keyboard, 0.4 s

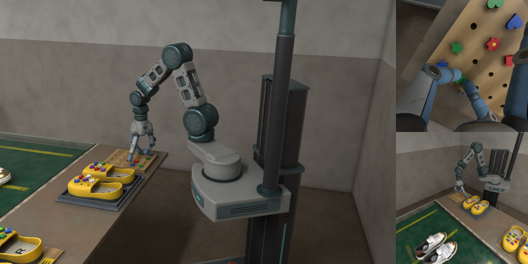R -249 702 1490, 0 100 -1, -94 0 34, 10, tips 0 -15 157, 121 0 141, 0 15 157, -120 0 142. Base. Camera 722, 1 37 93, 100 -2 0

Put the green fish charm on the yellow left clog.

> r14 x3
